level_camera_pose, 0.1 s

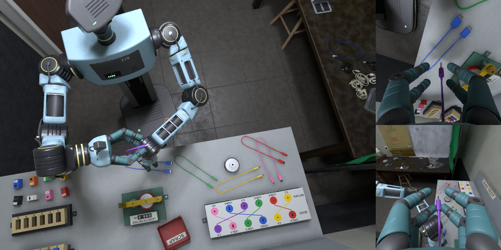R -141 651 103, 88 42 23, 25 0 -97, 23, tips 19 -19 131, 19 20 131, -19 11 131, -19 -10 131. L -189 1067 99, -21 97 -13, 54 0 -84, 31, tips 19 24 131, 19 -24 131, -19 -24 131, -19 24 131. Base. Camera 1209, 0 97 25, 100 0 0
R465663276588542523525500403023t500500500i500500500m500500500r500500500 L453767275479597487554500416031t500500500i500500500m500500500r500500500 B500500500

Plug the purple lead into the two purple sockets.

Rt500499500m500485493r500515493 L451771269476597493528500404032
